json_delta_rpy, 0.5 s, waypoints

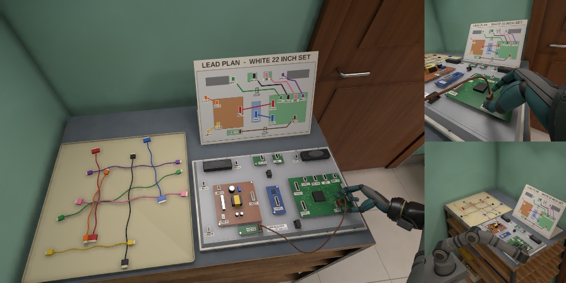R 500 -243 902, 6 74 -67, 99 4 14, 15, tips 13 20 104, 12 59 105, 5 37 61. Base. Camera 258 172 1601, 58 -7 -81, -12 -99 0

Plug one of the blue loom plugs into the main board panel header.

{"arm": {"position": {"x": -3.6, "y": -32.5, "z": 99.0}, "thumb": {"thumb_x": 0.1, "thumb_y": 0.1, "thumb_z": 0.4}, "index": {"index_x": -0.2, "index_y": -0.4, "index_z": 0.0}, "middle": {"middle_x": 0.0, "middle_y": -1.0, "middle_z": 0.8}}}
